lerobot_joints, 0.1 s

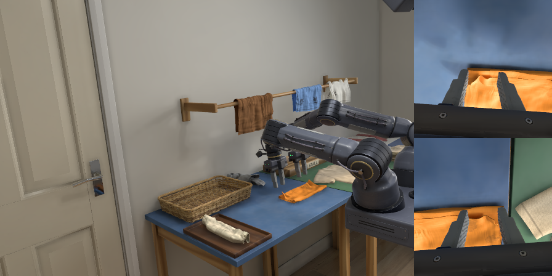R joints -35 83 -74 67 55 76 -23, 572 -151 62, -14 0 -99, 0 -100 0, 40. L joints 4 76 45 59 -62 81 45, 571 31 61, -14 0 -99, 0 -100 0, 40. Torso joints 523. Base. Camera -456 1273 631, 76 -62 -20, -64 -76 -9
{"right_j1.pos": -35.3, "right_j2.pos": 83.2, "right_j3.pos": -73.8, "right_j4.pos": 66.9, "right_j5.pos": 55.1, "right_j6.pos": 76.1, "right_j7.pos": -22.8, "right_grip.pos": 37, "left_j1.pos": 3.6, "left_j2.pos": 76.5, "left_j3.pos": 45.3, "left_j4.pos": 59.3, "left_j5.pos": -61.5, "left_j6.pos": 81.3, "left_j7.pos": 44.5, "left_grip.pos": 36, "t1.pos": 522.6, "forward.pos": 0.0, "left.pos": 0.0, "turn_left.pos": 0.0}

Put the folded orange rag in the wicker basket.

{"right_j1.pos": -37.5, "right_j2.pos": 82.3, "right_j3.pos": -73.6, "right_j4.pos": 71.9, "right_j5.pos": 55.9, "right_j6.pos": 73.0, "right_j7.pos": -25.0, "right_grip.pos": 37, "left_j1.pos": 4.6, "left_j2.pos": 74.9, "left_j3.pos": 45.1, "left_j4.pos": 64.0, "left_j5.pos": -62.0, "left_j6.pos": 79.1, "left_j7.pos": 47.1, "left_grip.pos": 39, "t1.pos": 522.7, "forward.pos": 0.0, "left.pos": 0.1, "turn_left.pos": 0.0}
